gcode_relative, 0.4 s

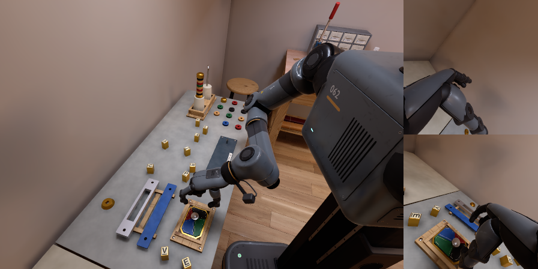R 403 -12 959, 18 9 -98, 98 -11 17, 39, tips 17 8 115, 27 84 117, 6 44 75, -13 40 66. L 518 308 1289, 45 -88 -16, -86 -47 19, 96, tips 17 13 122, 29 -106 123, 6 -107 125, -18 -107 121. Base. Camera 406 326 1519, 0 -76 -65, -100 -4 5

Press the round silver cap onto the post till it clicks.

T1 G91 G1 X-9.3 Y-4.9 Z22.9 A5.9 B-11.9 C1.2 S39.4
